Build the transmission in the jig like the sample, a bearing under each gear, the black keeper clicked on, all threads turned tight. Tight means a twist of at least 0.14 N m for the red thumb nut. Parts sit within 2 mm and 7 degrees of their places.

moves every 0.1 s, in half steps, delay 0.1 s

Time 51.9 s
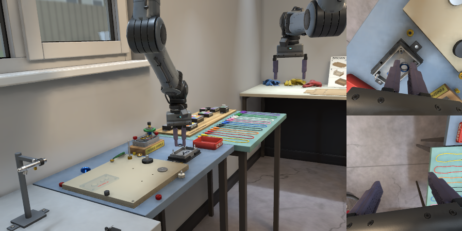C512 R616537566500600500408500540094e607487476 L505597551500600499400500495019e487492480

L502538504502498499500
L499520498
L499506498500500500500
hold
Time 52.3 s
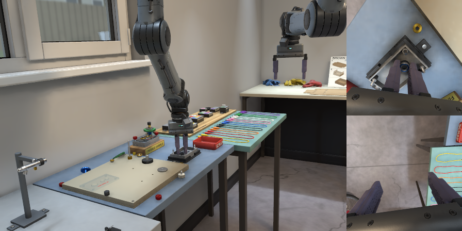C512 R616537566500600500408500540094e607487476 L506604552500600500400500494019e488492484

hold
L500506500
L498510501
L498508501
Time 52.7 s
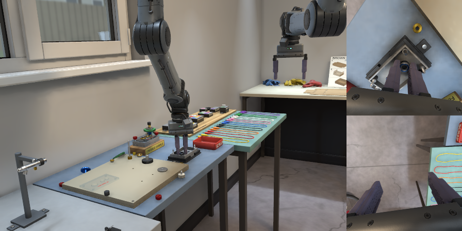C512 R616537566500600500408500540094e607487476 L505605552500600499400500494019e488493485

L500506500
hold
L500502500
L500502500
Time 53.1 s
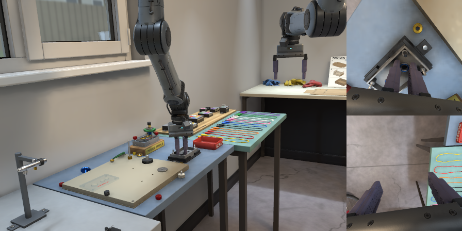C512 R616537566500600500408500540094e607487476 L505606552500600500400500494019e488493486

hold
hold
hold
L500500500500500500510
L500500500500500500507
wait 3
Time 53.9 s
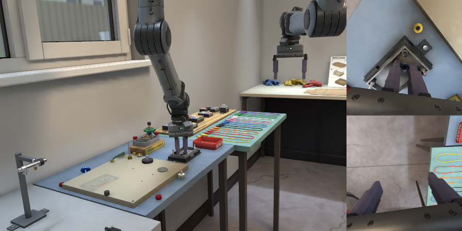C512 R616537566500600500408500540094e607487476 L505606553500600500400500494020e488493486

hold
hold
L500486500
L500466500
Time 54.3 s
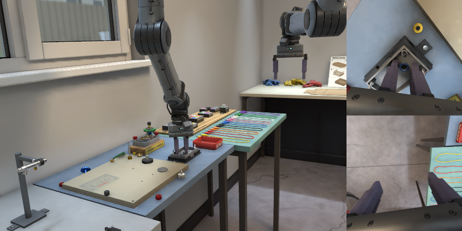C512 R616537566500600500408500540094e607487476 L505605553500600500400500494026e488493485

L500452491500506500500
L499446478500514500486
L497454455500522500500
L496472434500528500500
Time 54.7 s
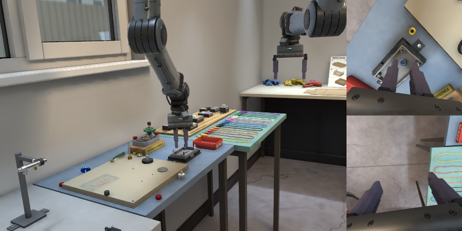C512 R616537566500600500408500540094e607487476 L505594548500600500400500504021e484491474

L496490416500532500500
L497502404500534500500
L496510398500536500500
L496512398500536500500
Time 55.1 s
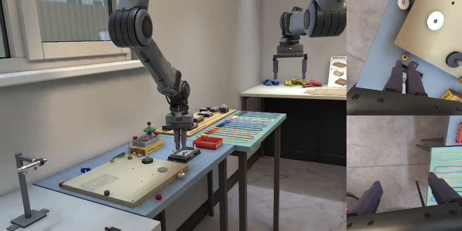C512 R616537566500600500408500540094e607487476 L505594527499600500405499530012e473485462

L495514403500534500500
L496516407500532500500
L498516424500524500500
L498516448
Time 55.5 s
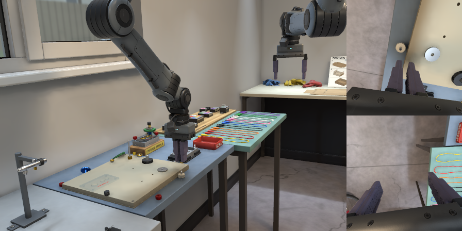C512 R616537566500600500408500540094e607487476 L504597507499600500414499551012e464479456

L499512474498502501500
L500506491
hold
hold
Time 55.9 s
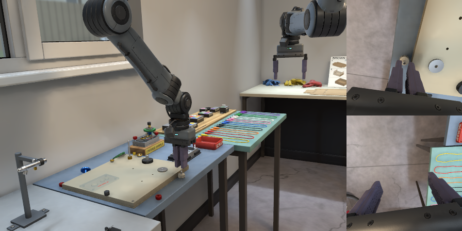C512 R616537566500600500408500540094e607487476 L504599503499600500415499552012e463479455

L500502500
L500514500
L500526500
L500524500
L500516500
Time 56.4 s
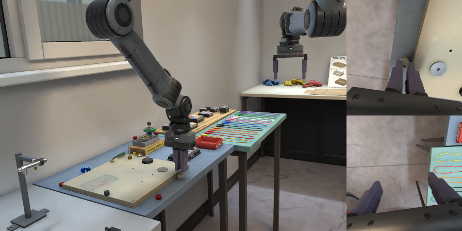C512 R616537566500600500408500540094e607487476 L504603503499600500415499552012e465481457

L500510500
L500506500
hold
hold
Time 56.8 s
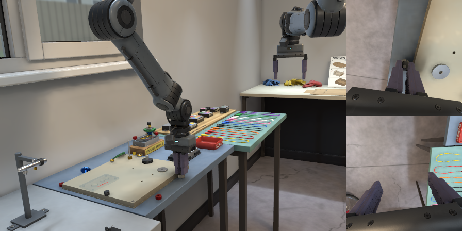C512 R616537566500600500408500540094e607487476 L504605503499600500415499552012e466481458

L500500500500500500488
hold
hold
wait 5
L500480504
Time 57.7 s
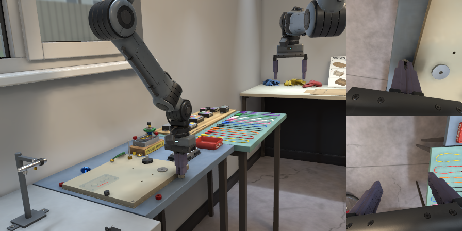C512 R616537566500600500408500540094e607487476 L504605503499600500415499552004e466481458

L501460513
L501452530
L506452555
L510462579
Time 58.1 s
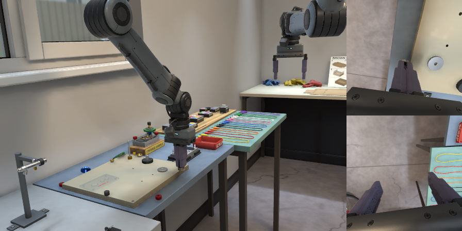C512 R616537566500600500408500540094e607487476 L504596508499600500415499552004e463480457

L512472596
L512478602
L511482603
L511486603
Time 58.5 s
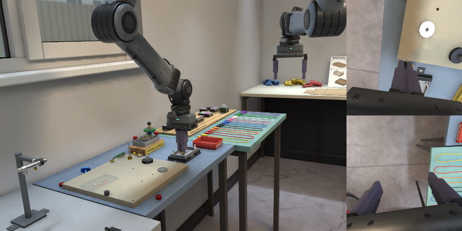C512 R616537566500600500408500540094e607487476 L506590529499600500415499552004e469486466

L511488603
L511496599
L510508588
L508528565
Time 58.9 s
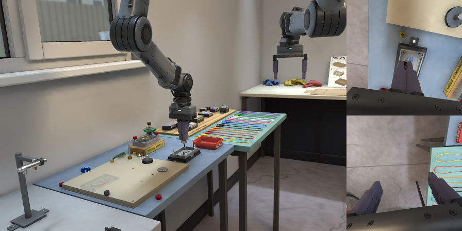C512 R616537566500600500408500540094e607487476 L509589552499600499415499552004e477491482

L503544540
L501546517
L500538504
L500522500
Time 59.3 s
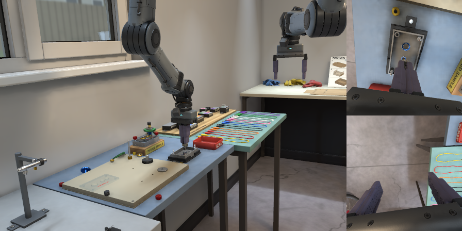C512 R616537566500600500408500540094e607487476 L510597560499600499415499552004e481492491

hold
L500500500
hold
hold
L502506499
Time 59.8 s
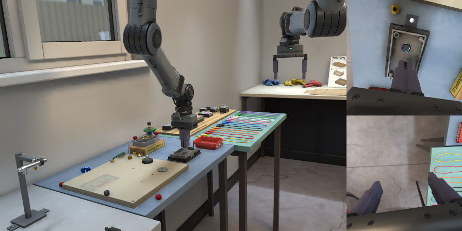C512 R616537566500600500408500540094e607487476 L509599559499600500415499552004e481492492

L502510499
L502508499
hold
L499506498
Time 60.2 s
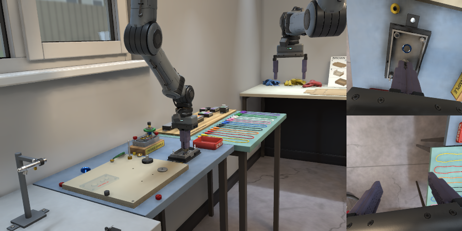C512 R616537566500600500408500540094e607487476 L510601559499600500415499552004e481492493

L500510500
L500508500
L500504500
hold
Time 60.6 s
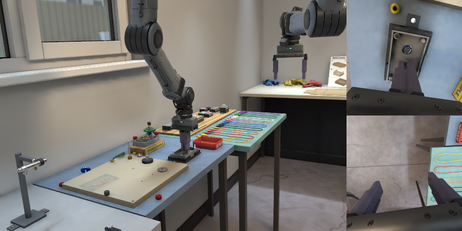C512 R616537566500600500408500540094e607487476 L510602559499600500415499552004e482493494

hold
L501500502500500500510
L500500500500500500505
L500500500
hold
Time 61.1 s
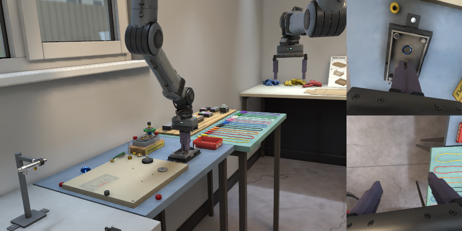C512 R616537566500600500408500540094e607487476 L510603559499600500415499552004e482493494

hold
hold
L500498500
L497484499
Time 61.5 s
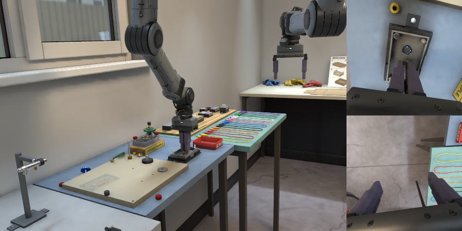C512 R616537566500600500408500540094e607487476 L510603559499600500415499552009e482493494

L491470495
L470466479500496500500
L448468465500490500513
L431478453500486500500
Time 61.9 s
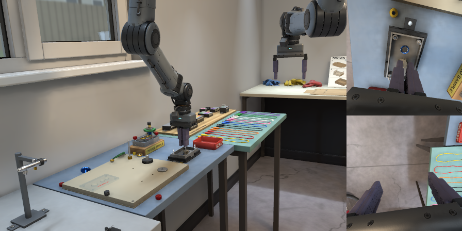C512 R616537566500600500408500540094e607487476 L505596556499600500414499550009e477491484

L423486448500482500500
L417492444500482500500
L417496444500482500500
L421498449500482500500
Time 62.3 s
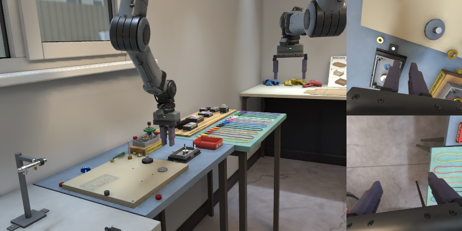C512 R616537566500600500408500540094e607487476 L488593544499600500408499538022e473488470

L430500453500484500500
L446504465500490500500
L467508478500496500500
L487506491500498500500
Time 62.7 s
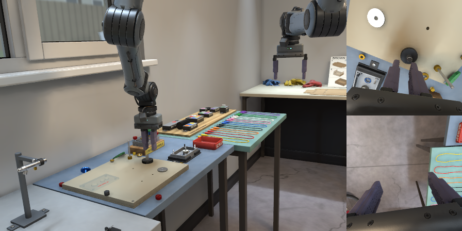C512 R616537566500600500408500540094e607487476 L474593535499600500404499529022e471485463

hold
L500502500
hold
L500502500
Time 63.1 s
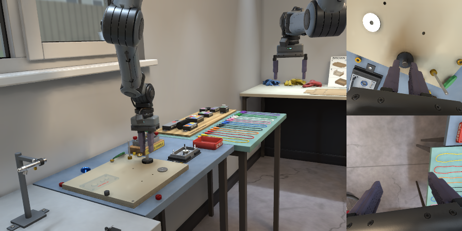C512 R616537566500600500408500540094e607487476 L473594534499600500404500529022e471485463

L499518503
L498534505
L498530505
L500520500
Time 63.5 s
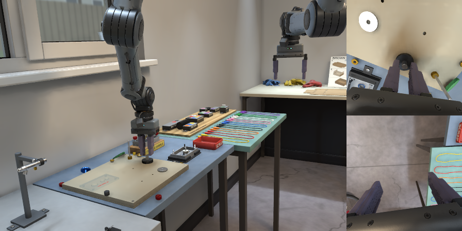C512 R616537566500600500408500540094e607487476 L473599535499600500404500529022e471486467

L499512498
L500508500
hold
hold
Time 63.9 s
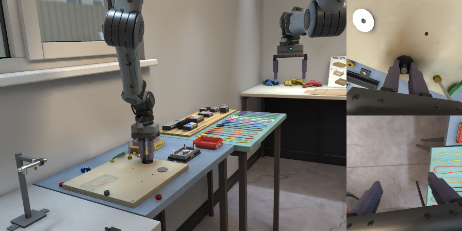C512 R616537566500600500408500540094e607487476 L473602535499600500404499529022e471487468

L499500498500500500478
hold
hold
hold
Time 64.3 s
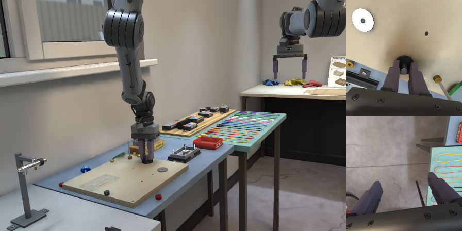C512 R616537566500600500408500540094e607487476 L473602535499600500404499529012e471487468

hold
hold
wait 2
L503486501
L508474503
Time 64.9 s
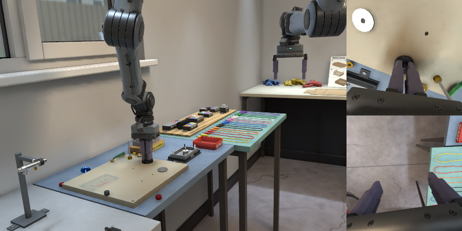C512 R616537566500600500408500540094e607487476 L473600535499600500404499529010e471486467

L524470513
L542470524
L563470535
L576470540
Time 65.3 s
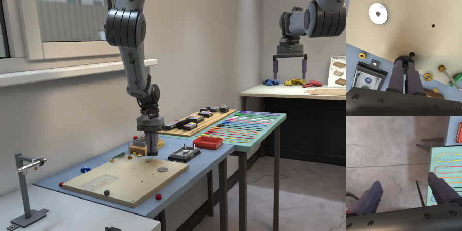C512 R616537566500600500408500540094e607487476 L482594540499600500404499529010e474487467

L582472543
L581478542
L573492539
L562506533
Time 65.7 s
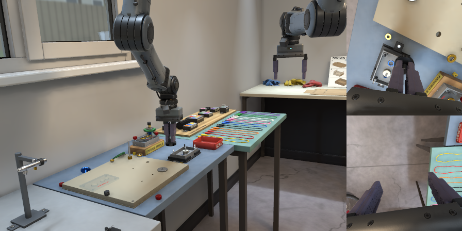C512 R616537566500600500408500540094e607487476 L499589549499600500404499528010e478490474

L541526523
L524542513
L511542506
L505532502
